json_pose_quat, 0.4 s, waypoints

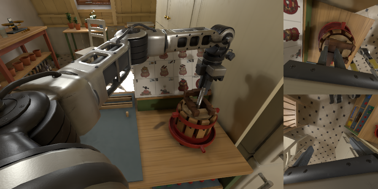R 369 -283 429, 0 0 -100, 0 100 0, 110. L 573 271 222, 0 0 -100, -50 -86 0, 19. Base. Head 52 37. Camera 94 68 539, 50 63 -60, 78 -62 0
{"right": {"position": [0.369, -0.283, 0.429], "rotation": [0.000, 0.000, 1.000, 0.000], "gripper": 0.110}, "left": {"position": [0.573, 0.271, 0.222], "rotation": [0.001, 0.966, -0.260, 0.000], "gripper": 0.019}, "base": [0.000, 0.000, 0.000], "head": [0.900, 0.640]}

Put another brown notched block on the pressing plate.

{"left": {"position": [0.572, 0.271, 0.217], "rotation": [0.001, 0.965, -0.260, -0.001], "gripper": 0.000}}
